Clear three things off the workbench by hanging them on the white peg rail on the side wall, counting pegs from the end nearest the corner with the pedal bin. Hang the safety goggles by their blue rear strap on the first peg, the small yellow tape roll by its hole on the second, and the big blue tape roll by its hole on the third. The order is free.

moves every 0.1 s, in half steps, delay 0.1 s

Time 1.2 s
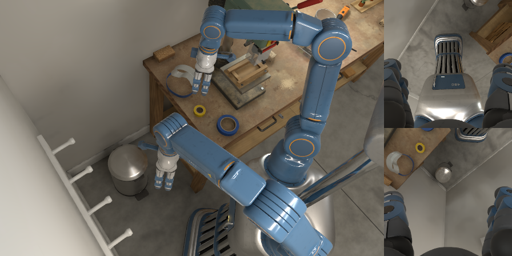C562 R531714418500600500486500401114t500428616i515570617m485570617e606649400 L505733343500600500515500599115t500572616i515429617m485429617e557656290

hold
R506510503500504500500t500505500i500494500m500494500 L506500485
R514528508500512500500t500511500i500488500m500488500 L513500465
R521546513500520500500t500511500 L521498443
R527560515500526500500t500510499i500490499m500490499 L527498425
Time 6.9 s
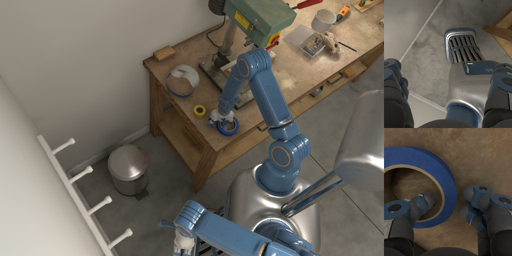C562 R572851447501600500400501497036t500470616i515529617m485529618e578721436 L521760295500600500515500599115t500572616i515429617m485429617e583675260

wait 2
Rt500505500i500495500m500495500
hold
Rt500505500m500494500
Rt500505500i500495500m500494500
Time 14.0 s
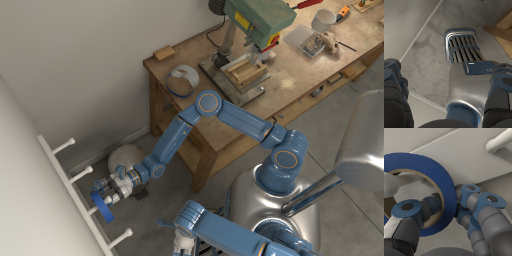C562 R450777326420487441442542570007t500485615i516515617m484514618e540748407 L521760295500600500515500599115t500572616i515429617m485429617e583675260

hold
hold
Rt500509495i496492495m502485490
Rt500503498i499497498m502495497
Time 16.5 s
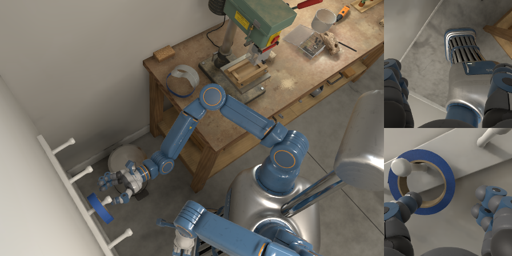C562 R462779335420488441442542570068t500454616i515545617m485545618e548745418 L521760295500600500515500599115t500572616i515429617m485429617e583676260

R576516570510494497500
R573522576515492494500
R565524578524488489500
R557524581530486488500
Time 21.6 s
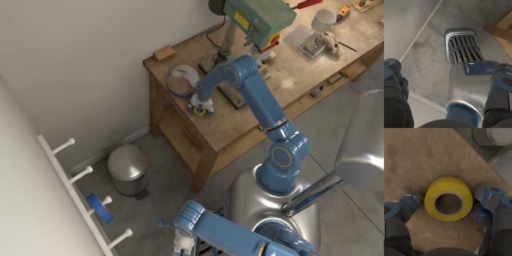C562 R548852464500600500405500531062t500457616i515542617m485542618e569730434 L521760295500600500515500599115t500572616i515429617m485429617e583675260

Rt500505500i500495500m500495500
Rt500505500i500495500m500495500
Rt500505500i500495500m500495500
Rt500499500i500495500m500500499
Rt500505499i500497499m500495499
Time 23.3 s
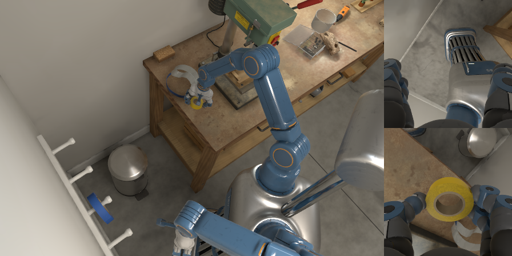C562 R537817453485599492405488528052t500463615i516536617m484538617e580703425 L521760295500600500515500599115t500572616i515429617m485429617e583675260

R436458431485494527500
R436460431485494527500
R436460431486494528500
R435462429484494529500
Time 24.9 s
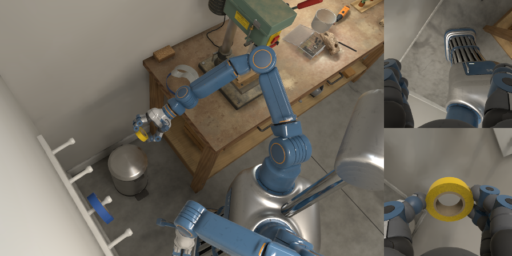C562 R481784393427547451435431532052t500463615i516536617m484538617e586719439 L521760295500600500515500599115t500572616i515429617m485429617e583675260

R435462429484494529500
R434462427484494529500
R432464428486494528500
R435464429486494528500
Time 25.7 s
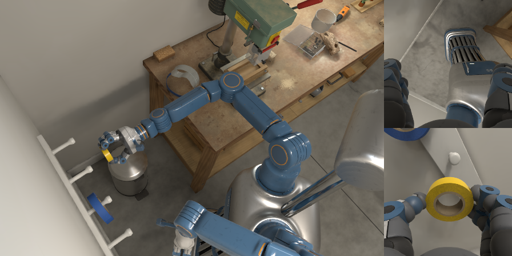C562 R453769363420504440463418544052t500463615i516536617m484538617e563761434 L521760295500600500515500599115t500572616i515429617m485429617e583675260

R485492481495500507500t500514496i498489497m502487497
R496496493
hold
hold
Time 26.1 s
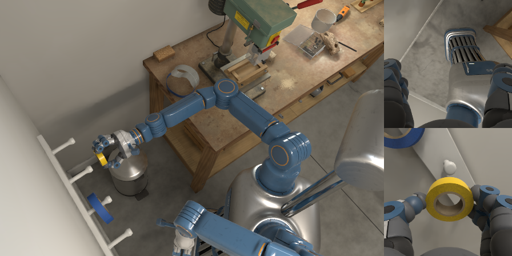C562 R451767361420500440465418546052t500463615i515536617m484538617e561765432 L521760295500600500515500599115t500572616i515429617m485429617e583675260

hold
hold
R498492480
R496482464
R490480453
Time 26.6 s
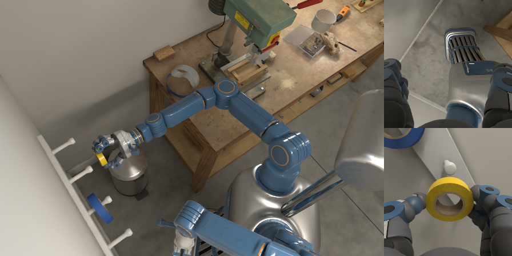C562 R450767359420500440465418546052t500463615i515536617m484538617e561765431 L521760295500600500515500599115t500572616i515429617m485429617e583675260

R485482453
R479490463
R476496474
R475500480
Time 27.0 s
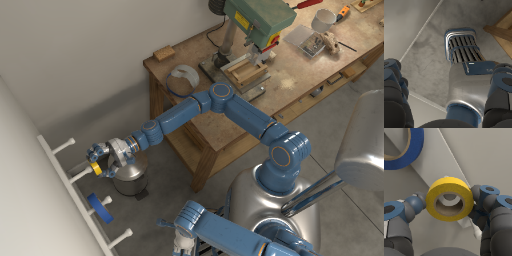C562 R446764350420500440465418545052t500463615i515536617m484538617e553764424 L521760295500600500515500599115t500572616i515429617m485429617e583675260

R475500480
R475502480
R476502481
R481506486
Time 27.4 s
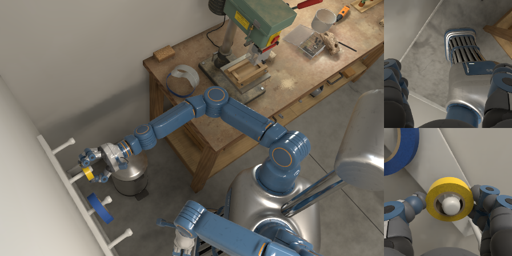C562 R441764346420500439465418545052t500463615i515536617m484538617e550764420 L521760295500600500515500599115t500572616i515429617m485429617e583675260

R486510487
R490512490
R492510493
R495506496
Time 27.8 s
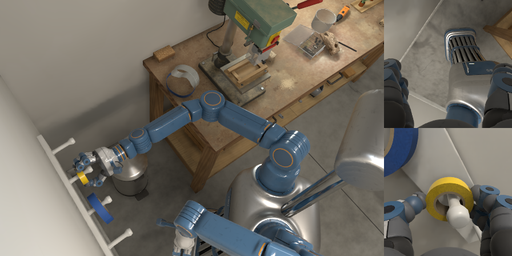C562 R437766343420500439465418545052t500463615i515536617m484538617e547765416 L521760295500600500515500599115t500572616i515429617m485429617e583675260

R499502498
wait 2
Rt500507499i499494499m501493499
Rt500499500i500499500m500499500
Ri500501500m500501500
Rt500498500i500502500m500501500
Rt500498500i500502500m500502500
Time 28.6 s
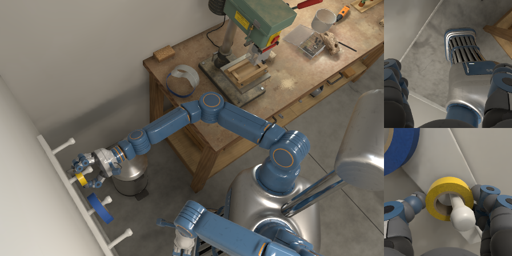C562 R437767342420500440465418545055t500461616i516538617m484539618e546765415 L521760295500600500515500599115t500572616i515429617m485429617e583675260

Rt500498500i500502500m500502500
Rt500498500i499502500m500502500
hold
R507498505
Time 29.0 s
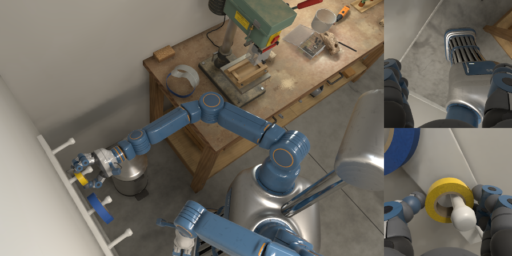C562 R437767342420500440465418545058t500459616i516540617m484541618e546765415 L521760295500600500515500599115t500572616i515429617m485429617e583675260

R519498514t500499500i500501500m501500500
R535498526
R547498535
R560500546502500499500
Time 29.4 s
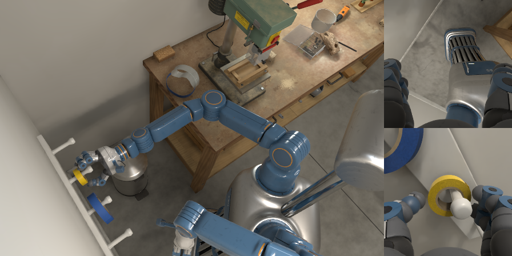C562 R441767345420500440465418546060t500458616i515540617m485541618e549766419 L521760295500600500515500599115t500572616i515429617m485429617e583675260

R571500557
R574504566508498498500
R572508574514496497500
R566514580519494494500
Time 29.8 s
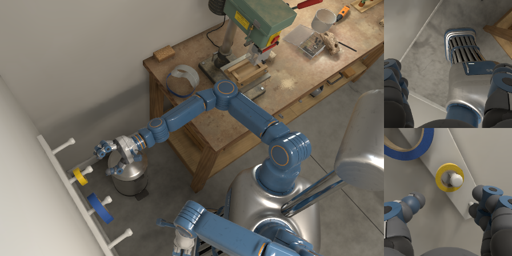C562 R455767357420503440464417543060t500458616i515540617m485541618e563765433 L521760295500600500515500599115t500572616i515429617m485429617e583675260

R556522583525492491500
R551524586530492488500e557374523
R547524588534492488500
R546522591534492488500
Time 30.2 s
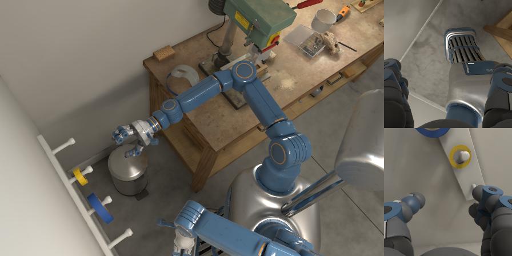C562 R468772375424519438457413526060t500458616i515541617m485541618e577744442 L521760295500600500515500599115t500572616i515429617m485429617e583675260

R546524591534490488500
R545526592534490488500
R544526590534492488500
R546524589534492488500
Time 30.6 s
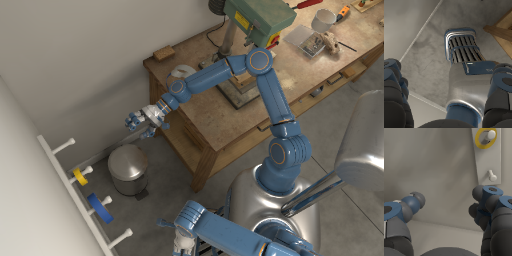C562 R480778397431544442448415497060t500458616i515541617m485541618e586719439 L521760295500600500515500599115t500572616i515429617m485429617e583675260

R547524588534492488500
R547524588534492488500
R546526589534492488500
R545526587534492488500
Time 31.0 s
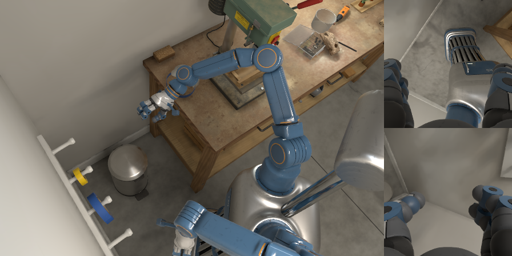C562 R490784417440564452441424473060t500458616i515541617m485541618e590710435 L521760295500600500515500599115t500572616i515429617m485429617e583675260

R545526587534492488500
R546526586534492488500
R546526586532492487500
R546524586533492489500
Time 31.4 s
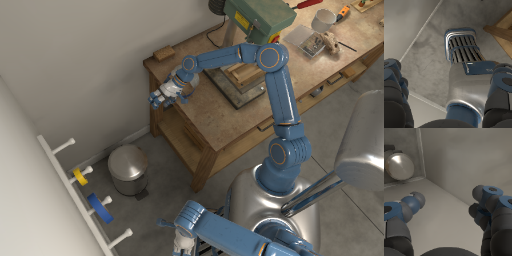C562 R500790436449579467437439452060t500458616i515541617m485541618e591707433 L521760295500600500515500599115t500572616i515429617m485429617e583675260

R546526586534492488500
R547526588534492488500
R546526586534492488500
R545526587534494488500
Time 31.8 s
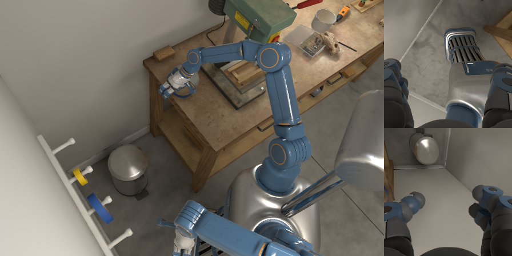C562 R510795456458590485436459435060t500458616i515541617m485541618e592706433 L521760295500600500515500599115t500572616i515429617m485429617e583675260

R545526587534492488500
R546528586534492488500
R546528586533494489500
R546526586533492489500
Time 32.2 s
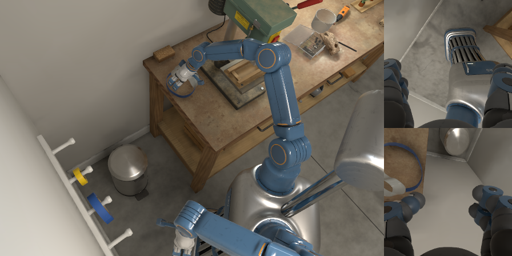C562 R520801475467594507438484423060t500458616i515541617m485541618e591708434 L521760295500600500515500599115t500572616i515429617m485429617e583675260

R547526588534492488500
R544532586534494488500
R539540586531494490500
R530550582527494492500
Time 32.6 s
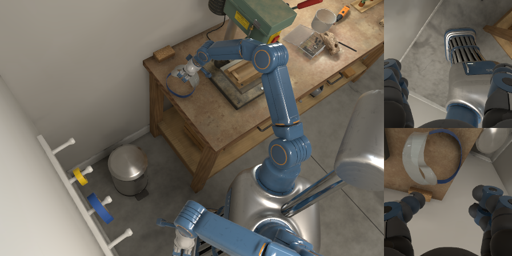C562 R529807492474593526441506419060t500458616i515541617m485541618e589710435 L521760295500600500515500599115t500572616i515429617m485429617e583675260

R521560578523494492500
R508566567518496495500
R500566553511500499500
R494556538506500499500
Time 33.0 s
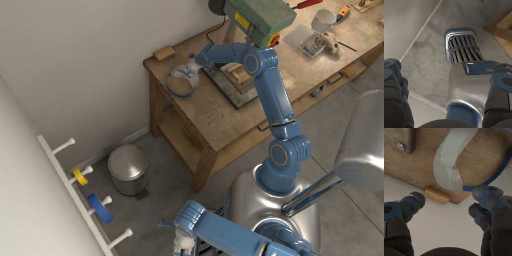C562 R533821510478588541446524419060t500458616i515541617m485541618e583727441 L521760295500600500515500599115t500572616i515429617m485429617e583675260

R491544525
R494528515
R498512505
hold
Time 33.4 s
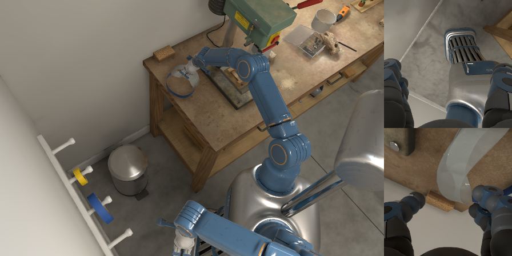C562 R532829515478588543446526420060t500458616i515541617m485541618e582735443 L521760295500600500515500599115t500572616i515429617m485429617e583675260

hold
R502500499
R496506505500498500500
R487518510500492500500
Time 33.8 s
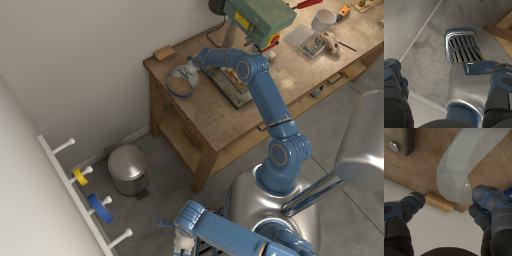C562 R532830515478588543446526420060t500458616i515541617m485541618e581735443 L521760295500600500515500599115t500572616i515429617m485429617e583675260

R484532512500490500500
R489540513
R494542510
R495534507
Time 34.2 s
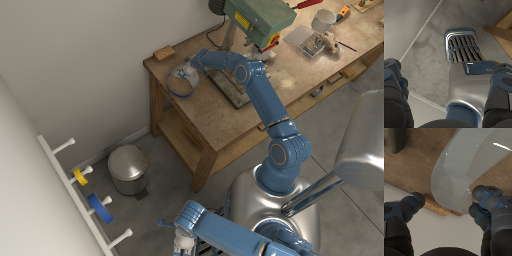C562 R529837518476588541451526417060t500458616i515541617m485541618e581744445 L521760295500600500515500599115t500572616i515429617m485429617e583675260

R497522504
hold
hold
hold
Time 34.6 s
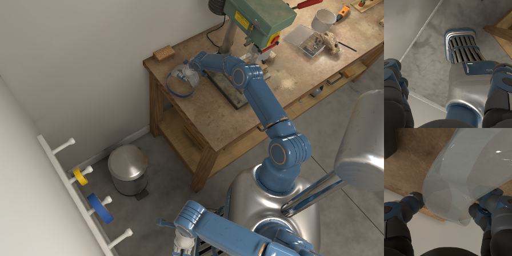C562 R529841518476588542450526417060t500458616i515541617m485541618e581750445 L521760295500600500515500599115t500572616i515429617m485429617e583675260

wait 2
Rt500503500i500497500m500497500
Rt500505500i500495500m500495500
hold
Rt500505500i500495500m500495500
Rt500505500i500495500m500494500
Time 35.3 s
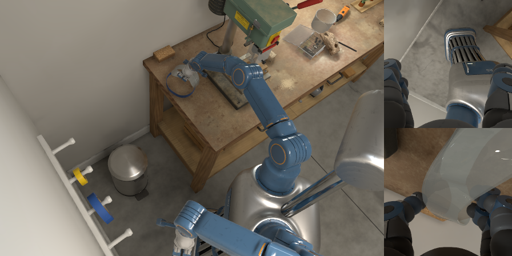C562 R529841518476588542450526417053t500462616i515537617m485538618e581750445 L521760295500600500515500599115t500572616i515429617m485429617e583675260

Rt500505500i500495500m500494500
Rt500499500i500495500m500499499
Rt500499500i500495500m500500499
Ri500495500
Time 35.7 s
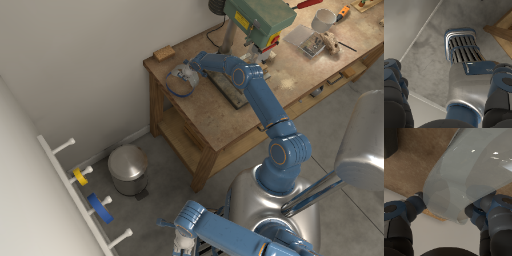C562 R529841518476588542450526417047t500464616i515532617m485536618e581750445 L521760295500600500515500599115t500572616i515429617m485429617e583675260

Ri500495500
Ri500495500
Rt500501500i500499500m500499500
Rt500505499i500498499m500497500
Rt500508498i500496498m500495499
R500496500t500509498i500494498m500494499
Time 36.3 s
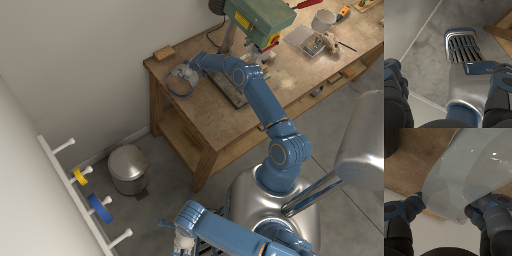C562 R529841518476588542450526417044t500465616i515528618m485534617e581750445 L521760295500600500515500599115t500572616i515429617m485429617e583675260

R500480500i500493498m500494499
R500460500
R498438497498500501500t500507498i500492497m500493498
R494422490497500502500m499493498
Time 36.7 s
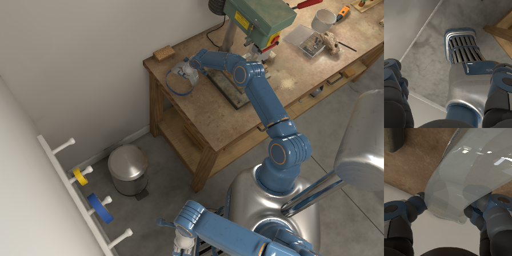C562 R529836518476588541450526417042t500466615i515528618m485534617e581747445 L521760295500600500515500599115t500572616i515429617m485429617e583675260

R483414473492502507500
R468416456488502511500
R458432437482504517500
R448450424477504520500
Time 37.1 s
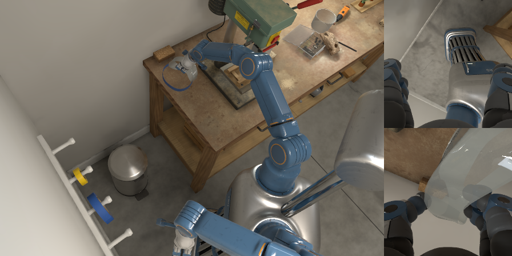C562 R522816509469589534447514416041t500466615i515528617m485534617e585728442 L521760295500600500515500599115t500572616i515429617m485429617e583675260

R442466418476504523500
R440478414476504523500
R440482414474504524500
R440482414474504524500
